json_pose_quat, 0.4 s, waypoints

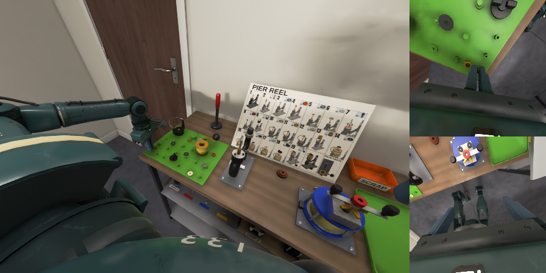R 317 -154 317, 0 0 -100, 0 -100 0, 110. L 316 524 26, 0 0 -100, -93 -36 0, 6. Base. Head 37 40. Camera 97 51 480, 61 46 -64, 60 -80 0
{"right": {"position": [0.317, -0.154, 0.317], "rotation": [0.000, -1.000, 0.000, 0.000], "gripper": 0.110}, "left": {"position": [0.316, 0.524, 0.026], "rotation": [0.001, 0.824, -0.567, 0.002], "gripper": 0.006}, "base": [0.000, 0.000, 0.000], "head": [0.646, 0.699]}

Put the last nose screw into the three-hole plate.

{"left": {"position": [0.316, 0.524, 0.032], "gripper": 0.000}, "head": [0.643, 0.700]}
